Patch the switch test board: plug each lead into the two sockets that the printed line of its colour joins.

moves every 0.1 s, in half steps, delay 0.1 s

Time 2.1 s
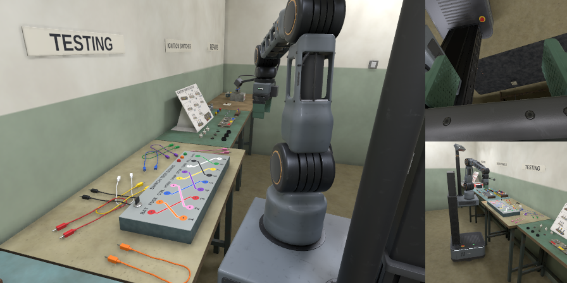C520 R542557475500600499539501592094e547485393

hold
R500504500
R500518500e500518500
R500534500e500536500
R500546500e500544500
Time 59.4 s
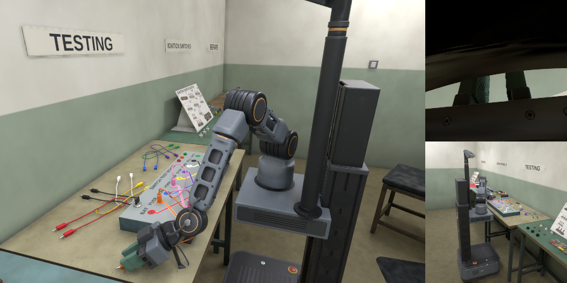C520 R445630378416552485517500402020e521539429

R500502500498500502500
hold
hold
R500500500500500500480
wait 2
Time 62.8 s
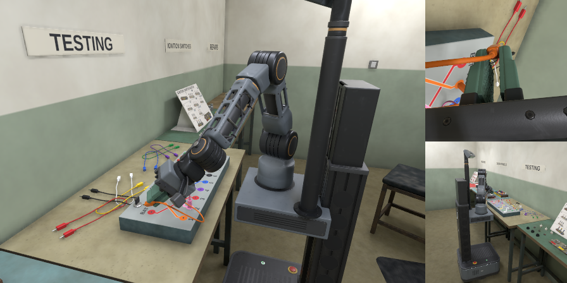C520 R460597398427568500434429477011e539513453

R516492514475526493500
R516492514475526495500
R515494512475526495500
R515494512475526495500
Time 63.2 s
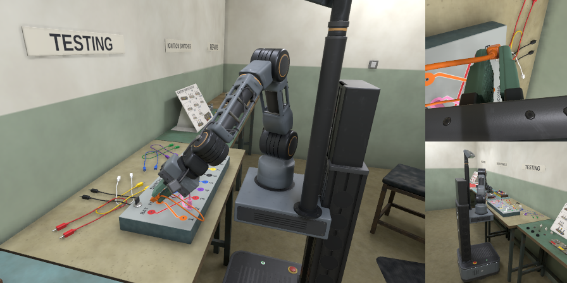C520 R463595401430572502428430504011e542511456

R515494512477526494500
R515492512477528494500
R515492512475528495500
R515494512475528495500
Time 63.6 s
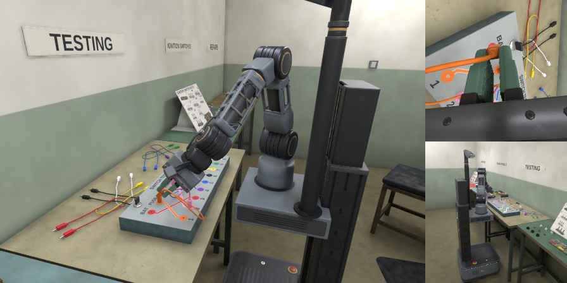C520 R466594404433575503429436528011e543510458

R515496512477526494500
R515496510477528494500
R515496510477528494500
R515498510477528494500
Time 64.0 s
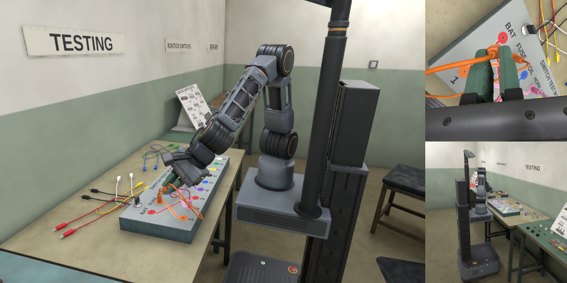C520 R470593406437578503436446554011e546509461

R513498511477528494500
R515498510477528494500
R515500508479528494500
R515500508479528494500
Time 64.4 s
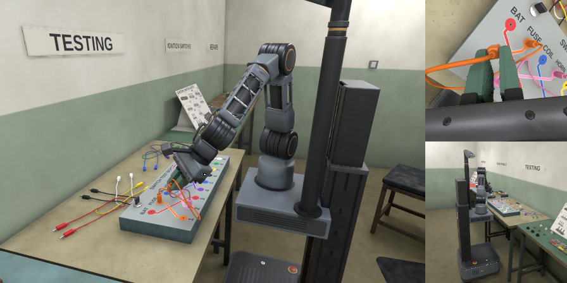C520 R473593408441581502448459575011e548508463

R513500509479528496500
R513500509477530496500
R513502507477530494500
R513504507479528494500
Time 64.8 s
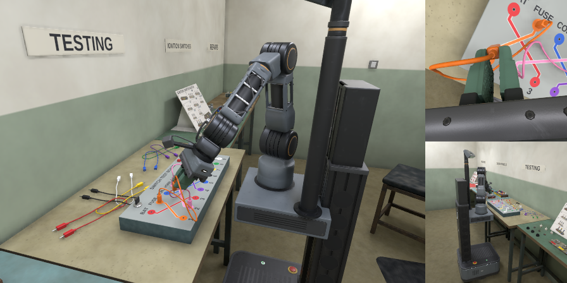C520 R476593410445583502468477592011e550507466

R513516509479528494500
R513532509479530494500
R511556507479530494500
R511576505481526496500
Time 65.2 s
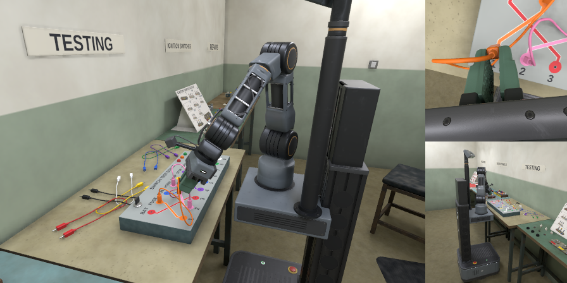C520 R479598412448585501486491599011e550507466

R506574503488518497500
R504556504492510499500
R502530502496506498500
R502508500
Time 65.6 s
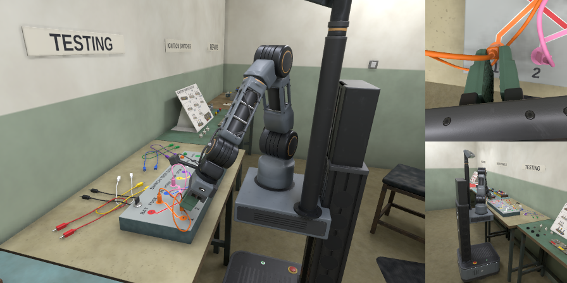C520 R480612413450587500499499600011e545509460

hold
hold
hold
R504500500500500496500
R506502497499500492500
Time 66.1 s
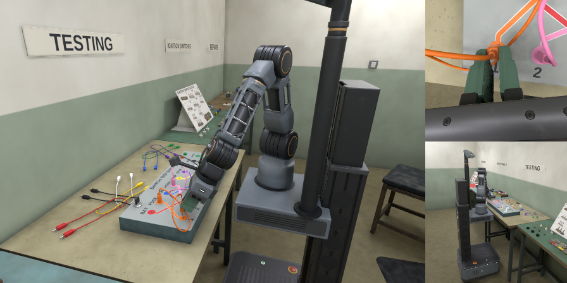C520 R480612413451587500499500600011e544509460

R504506498
R502510500
R502512500500498498500
R500512500
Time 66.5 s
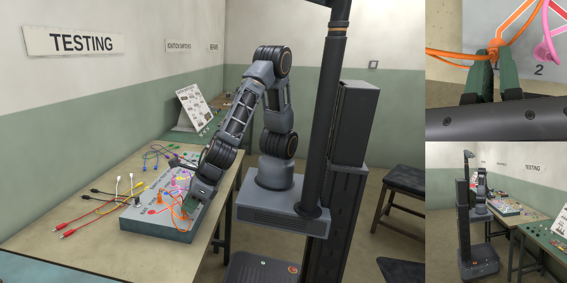C520 R481614412453588499499500600011e543510459

R500512500500500500500
R502514500
R502514500
R502514500
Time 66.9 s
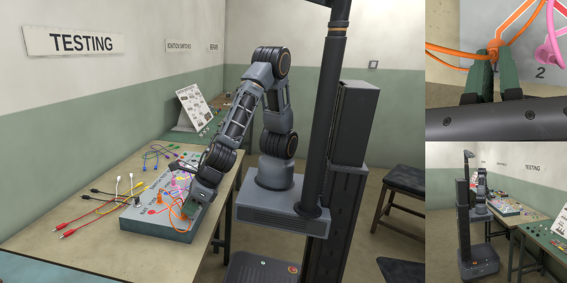C520 R481616412453588499499500600011e542510458

R502516500
R502518500
R502520500
R502522500
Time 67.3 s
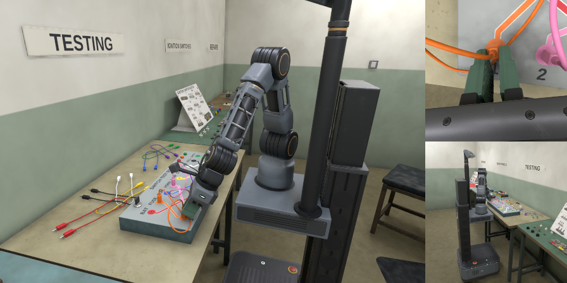C520 R481617412452588499499500600011e542511457

R500526500
R500500498500500500500
R500500500500500496500
R500500500500500496500
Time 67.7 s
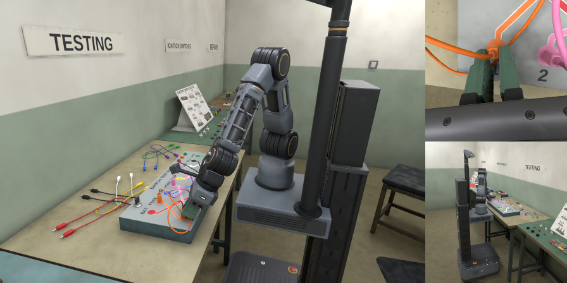C520 R481618412452588500499500600011e542511457

hold
hold
hold
R502502500500500500518
R502502500500500498500
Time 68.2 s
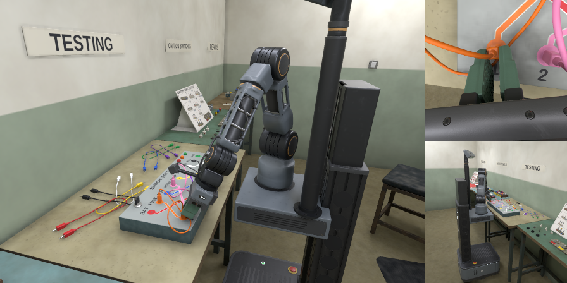C520 R481618412453588499499500600011e542511457

hold
hold
hold
hold
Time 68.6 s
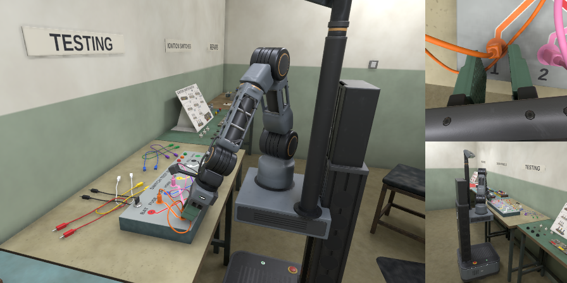C520 R481618412454589499499500600029e541511457

hold
R504480502
R510450501
R516422502
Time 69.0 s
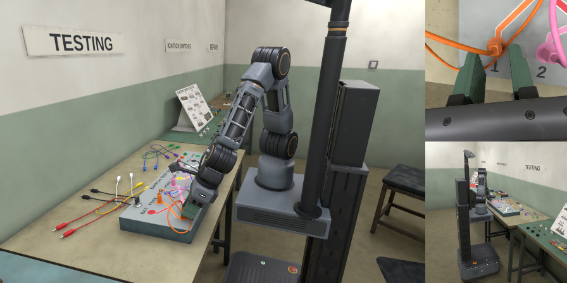C520 R482615412454589499499500600029e542510458

R518404502
R520396502
R521394506500502498500
R508418521493508493500
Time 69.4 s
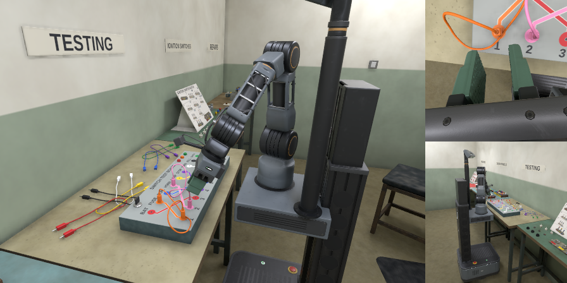C520 R486591413454589499499501600029e555505472

R491452545486514483500
R474482561481520478500
R471502564481522478500
R471512564481520478500
